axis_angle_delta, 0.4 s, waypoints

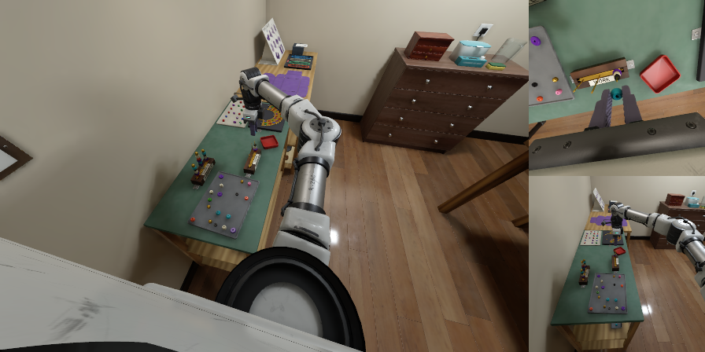R 861 230 162, 0 0 -100, 100 0 0, 18. Base. Camera 243 19 663, 60 16 -79, 25 -97 0

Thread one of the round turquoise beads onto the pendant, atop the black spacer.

position: 0.1 -0.1 -2.8; rotation: 0.47 0.66 -0.59 0.1; gripper: 1.4
base: 0.0 0.0 0.0
